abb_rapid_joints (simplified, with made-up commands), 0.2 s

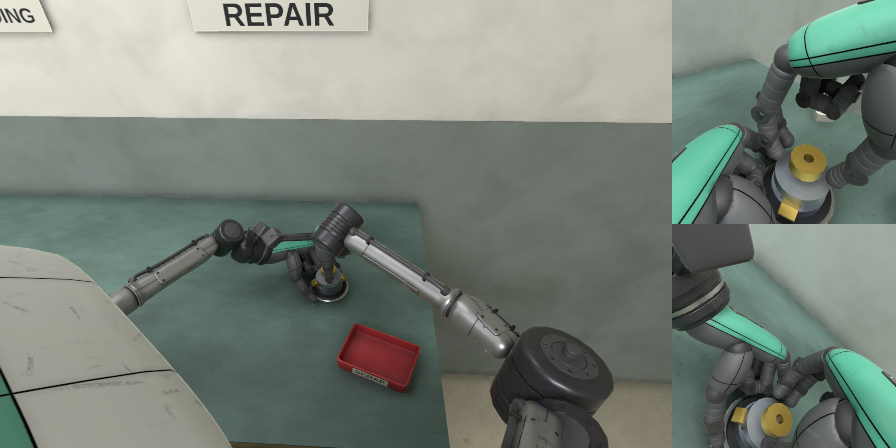R joints 75 35 -74 90 45 -67 48, 612 -92 66, 0 0 -100, 99 15 0, 36, tips 15 21 124, 24 73 125, 6 72 125, -10 40 66, -22 40 59. L joints 69 7 -65 39 109 -49 -12, 616 -82 14, -37 -60 -71, -85 52 0, 47, tips 15 -6 124, 15 -91 126, 6 -45 63, -10 -43 56, -22 -42 51. Torso joints 241. Base. Camera 41 -168 687, 75 8 -66, 8 -100 -2
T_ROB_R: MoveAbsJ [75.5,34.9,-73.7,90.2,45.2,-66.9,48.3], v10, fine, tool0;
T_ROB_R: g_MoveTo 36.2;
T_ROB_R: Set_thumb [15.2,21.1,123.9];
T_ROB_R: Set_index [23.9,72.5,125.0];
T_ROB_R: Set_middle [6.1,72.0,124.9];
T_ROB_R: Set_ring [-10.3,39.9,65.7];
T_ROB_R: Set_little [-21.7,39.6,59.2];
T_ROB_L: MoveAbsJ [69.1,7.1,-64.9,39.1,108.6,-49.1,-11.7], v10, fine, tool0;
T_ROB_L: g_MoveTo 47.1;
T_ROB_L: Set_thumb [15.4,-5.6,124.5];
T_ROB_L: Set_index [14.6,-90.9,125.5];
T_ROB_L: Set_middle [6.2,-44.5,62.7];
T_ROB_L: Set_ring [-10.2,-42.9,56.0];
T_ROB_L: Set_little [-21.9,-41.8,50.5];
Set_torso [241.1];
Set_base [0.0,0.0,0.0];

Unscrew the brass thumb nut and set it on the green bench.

T_ROB_R: MoveAbsJ [75.5,34.8,-73.7,90.0,45.4,-66.9,48.1], v10, fine, tool0;
T_ROB_R: g_MoveTo 31.6;
T_ROB_R: Set_thumb [15.3,24.1,123.9];
T_ROB_R: Set_index [23.9,69.5,124.9];
T_ROB_R: Set_middle [6.1,68.5,124.9];
T_ROB_R: Set_ring [-10.4,39.9,65.8];
T_ROB_R: Set_little [-21.3,39.6,58.6];
T_ROB_L: MoveAbsJ [69.1,7.1,-65.0,39.0,108.6,-49.2,-11.6], v10, fine, tool0;
T_ROB_L: g_MoveTo 32.0;
T_ROB_L: Set_thumb [17.4,-32.9,121.5];
T_ROB_L: Set_index [16.9,-64.2,124.6];
T_ROB_L: Set_middle [6.2,-44.1,63.4];
T_ROB_L: Set_ring [-10.6,-42.4,55.8];
T_ROB_L: Set_little [-21.5,-41.8,50.4];
